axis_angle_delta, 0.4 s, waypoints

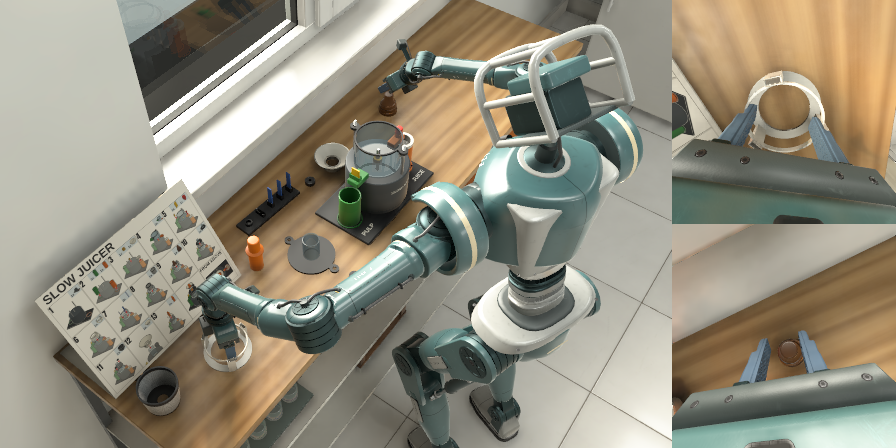R 739 -166 878, 64 6 -76, 11 -99 1, 40. L 266 628 819, 1 0 -100, -98 17 -1, 73. Base. Camera -565 865 2271, 53 -34 -78, -55 -84 0

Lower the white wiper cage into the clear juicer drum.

right position: 0.0 0.0 0.0
left position: 0.0 -0.1 1.0; rotation: 0.03 -0.01 1.00 0.5; gripper: 7.6
